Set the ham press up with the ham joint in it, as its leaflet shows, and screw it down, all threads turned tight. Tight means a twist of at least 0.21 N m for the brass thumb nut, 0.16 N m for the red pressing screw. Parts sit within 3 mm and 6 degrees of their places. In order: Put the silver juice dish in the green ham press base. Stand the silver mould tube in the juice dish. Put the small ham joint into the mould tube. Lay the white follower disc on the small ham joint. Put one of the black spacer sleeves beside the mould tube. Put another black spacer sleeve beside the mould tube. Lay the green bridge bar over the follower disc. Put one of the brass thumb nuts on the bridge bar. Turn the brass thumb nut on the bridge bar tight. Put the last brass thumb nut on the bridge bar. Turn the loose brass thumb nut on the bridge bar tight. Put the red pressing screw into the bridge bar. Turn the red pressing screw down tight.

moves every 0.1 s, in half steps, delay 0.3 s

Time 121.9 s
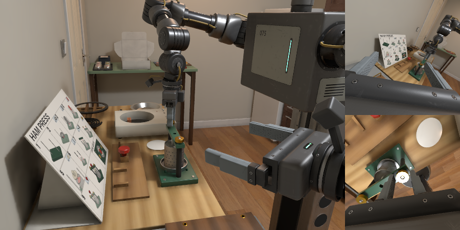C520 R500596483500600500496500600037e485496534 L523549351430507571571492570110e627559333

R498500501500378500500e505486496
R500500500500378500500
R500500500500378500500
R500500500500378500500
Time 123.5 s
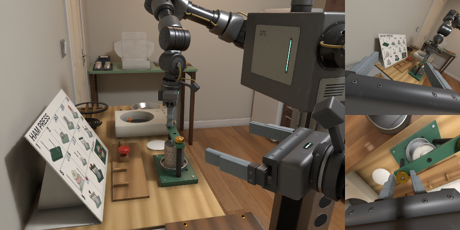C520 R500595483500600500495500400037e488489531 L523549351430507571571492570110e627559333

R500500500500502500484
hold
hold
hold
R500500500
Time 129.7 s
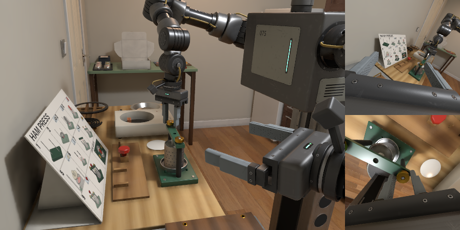C520 R500596483500600500409500542037e486495533 L523549351430507571571492570110e627559333

R501498502500378500500
R500500500500380500500e505486493
R500500500500380500500
R498500501500378500500
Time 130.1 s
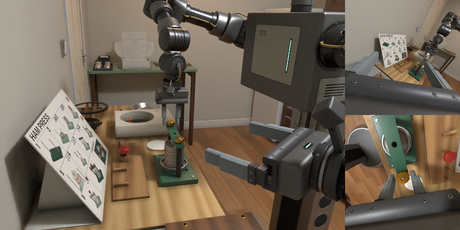C520 R500596483500600500407500463037e486492532 L523549351430507571571492570110e627559333

R500500500500378500500
R501500502501402502500
R501500502500446500500
R500500500500482500500
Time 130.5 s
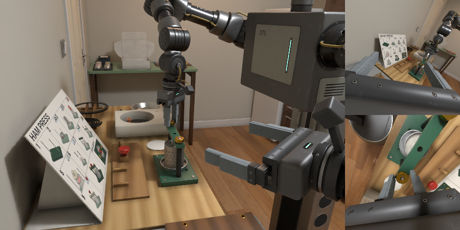C520 R500596483500600500453500412037e487490532 L523549351430507571571492570110e627559333

hold
R500500500
R500500500500500500484
hold
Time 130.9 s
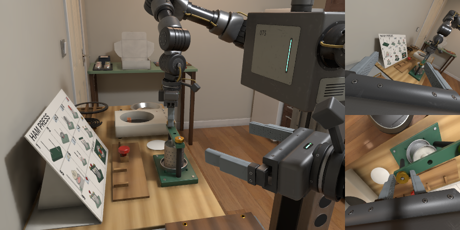C520 R500596483499600500496500400037e487490531 L523549351430507571571492570110e627559333

hold
hold
hold
hold
R500498500500508500500
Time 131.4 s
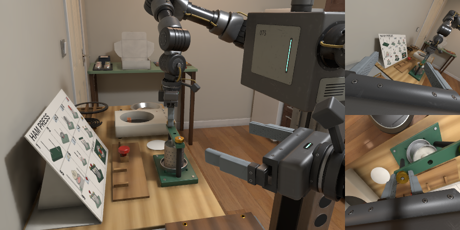C520 R500596483499600500496500400029e487490531 L523549351430507571571492570110e627559333

R500500500500546500500e502498499
R500500500500588500500
R500500500500614500500
R500500500500620500500
R500500500498620501500e495510507
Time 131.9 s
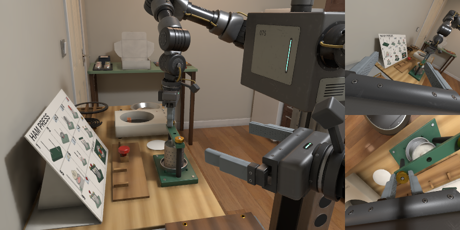C520 R500596483499600500469500405029e487490531 L523549351430507571571491570110e627559333

R501500502498622501500
R501500502498622501500
R501500502500622500500e495510507
R501500502498622501500
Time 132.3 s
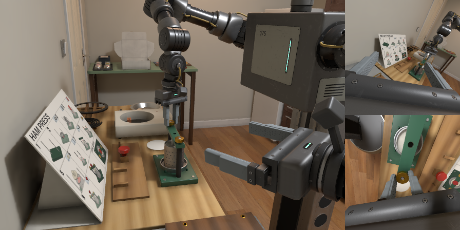C520 R500596483499600500411500455029e486492532 L523549351430507571571492570110e627559333

R501500502498622501500
R501500502498622501500e497510505
R503500500500620500500
R503500500500622500500
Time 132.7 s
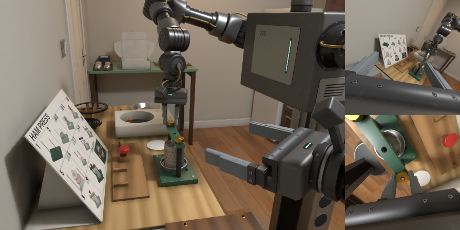C520 R500596483499600500403499525029e486494533 L523549351430507571571492570110e627559333

R503500500500622500500e495508507
R503500500500622500500
R503500500498622501500
R503500500498620501500
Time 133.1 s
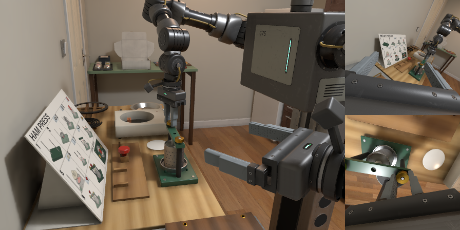C520 R499596483499600500459499591029e485497534 L523549351430507571571491570110e627559333

R503500500497622500500e498510504
R503500500499622498500
R503500500499622498500
R503500500499622498500
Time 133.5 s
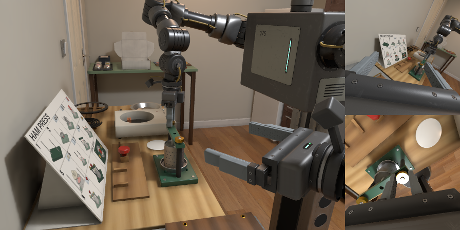C520 R499596483499600500537500593029e484499535 L523549351430507571571491570110e627559333

R502500499497624500500e498510504
R502500499498624501500
R502500499498622501500
R502500499500622500500
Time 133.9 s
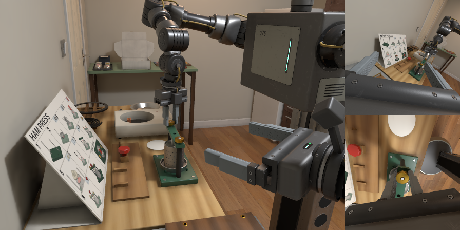C520 R500596483500600500588500547029e484501535 L523549351430507571571491570110e627559333

R502500499498614501500e497508505
R502500499498578501500
hold
hold
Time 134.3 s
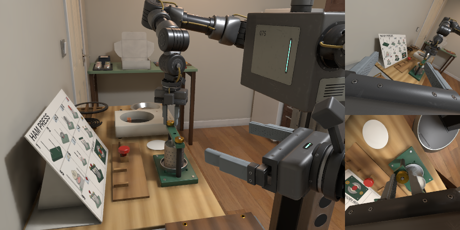C520 R500596483499600501592501460029e483503536 L523549351430507571571492570110e627559333

R502500499500500500500
hold
R502500499500500500510
R502500499500498500508
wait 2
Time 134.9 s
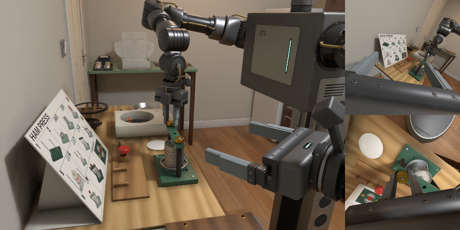C520 R500596483499600500584501446029e483503536 L523549351430507571571492570110e627559333

R498500501500476500500
R498500501500434500500
R498500501500398500500
R500498500500380500500e503486497
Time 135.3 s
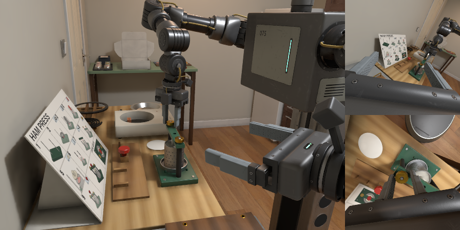C520 R500596483499600500585501447037e483503536 L523549351430507571571492570110e627559333

R501498502500378500500
R501500502500378500500
R500500500500378500500e505486493
R500500500500378500500
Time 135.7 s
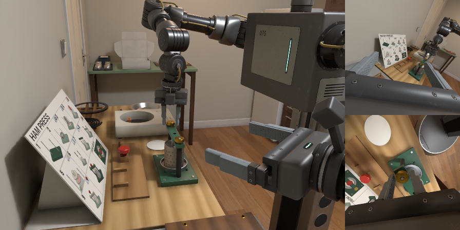C520 R500596483499600500600501510037e484501536 L523549351430507571571492570110e627559333

R500498500501378502500
R501500502500380500500
R500500500500378500500
R500500500500378500500e505486493
